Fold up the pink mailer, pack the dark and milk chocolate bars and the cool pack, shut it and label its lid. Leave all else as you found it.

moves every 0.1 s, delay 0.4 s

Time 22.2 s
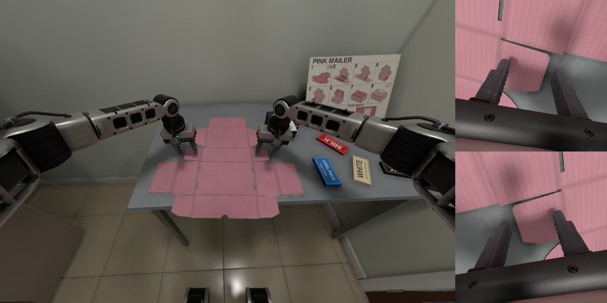C549 R537622353487599500401487501055e585551296 L460622354513599499401513501053e415549296 E500549

R474467500500499506500 L526467499500500494500
R469475500500499507490 L530475498500501494491
R472485500500500506500 L528485500500500495500
R473490500500500506490 L528490500500500494489
R474497500500500507500 L526497499500500492500
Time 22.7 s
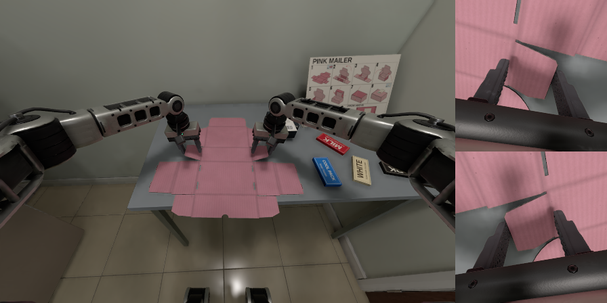C549 R529614354484599500401484501055e582547298 L468614354516599500401516500054e417545298 E500549

R475504501500500508494 L524504499500500491494
R478511501500500509500 L520512500500500491500
R483518500500500510500 L518518500500500491500
R488525500501500509500e496514496 L513525500499500492500
R494523500501500506500 L507523500500500493500
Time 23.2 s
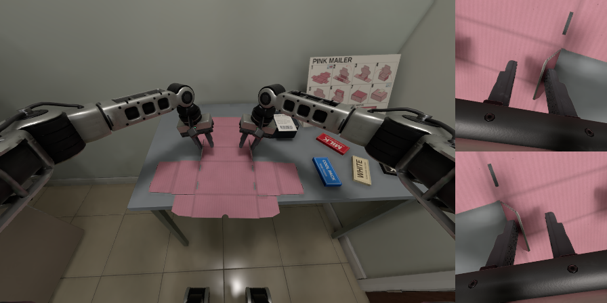C549 R515610353472596500404472501030e577549299 L482610354528596499404528501030e421546299 E500549

R503498500500500500500 L497498500500500499500
R512471500500500494500 L487471500500500506500
R522461501500500490500 L478461501500500510500e486471505
R532469499500500489500 L469469500500500511500
R541481496500500491500 L459481498500500509500
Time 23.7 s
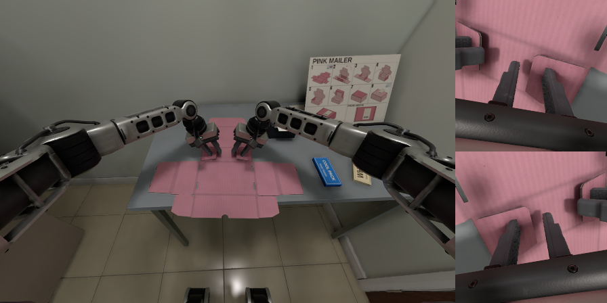C549 R510618353462592500408462501030e576554298 L487618353538592499408538501030e423553297 E500549

R547492492499500494500 L453492494500500506500
R548498487499500495500 L451498488500500505500
R546502481500500495524e535493482 L454502482500500505524
R542506475500500496500 L457506476500500505500
R538509470500500496500 L460509471500500505500
